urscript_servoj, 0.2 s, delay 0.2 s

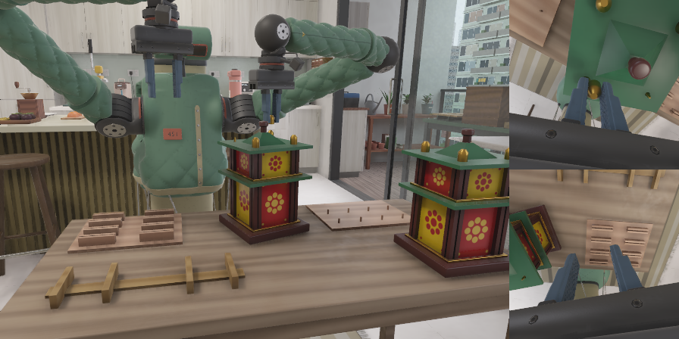R joints 133 32 -113 100 -55 87 46, 722 -83 1108, 0 0 -100, 24 -97 0, 40. L joints 127 51 -104 123 117 -91 -97, 591 187 1040, 0 0 -100, 24 -97 0, 16. Torso joints 460. Camera 1490 -108 1115, -94 26 -22, 27 96 1
servoj([2.3131, 0.5572, -1.9677, 1.7412, -0.9655, 1.5137, 0.7978]) # right
rq_move(162) # right
servoj([2.2203, 0.8864, -1.8224, 2.1383, 2.0405, -1.5831, -1.6944]) # left
rq_move(217) # left
set_torso([0.460])

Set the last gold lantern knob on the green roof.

servoj([2.3136, 0.5563, -1.9672, 1.7411, -0.9650, 1.5136, 0.7988]) # right
servoj([2.2009, 0.7230, -1.8026, 2.0916, 2.0641, -1.5177, -1.5963]) # left
rq_move(255) # left
